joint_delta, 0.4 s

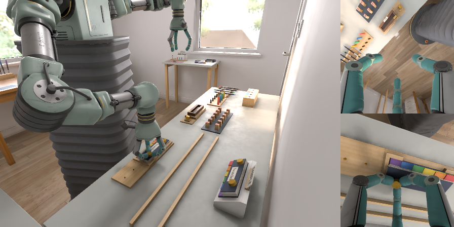R joints 31 47 -70 114 -165 97 162, 333 -234 26, 0 0 -100, 63 78 0, 15, tips 0 -17 132, 13 7 132, -13 7 132. L joints 105 59 -101 123 -116 106 -99, 405 282 354, 0 0 -100, -62 -78 0, 75, tips 0 46 146, 39 -23 146, -39 -23 146. Torso joints 486. Base. Camera 485 -775 460, -12 90 -43, 99 12 -3

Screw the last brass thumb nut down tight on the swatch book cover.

R522505469502513484408503t500498500i502501500m498501500 L500500500500500500500499t500500500i501500500m499500500 B500500500
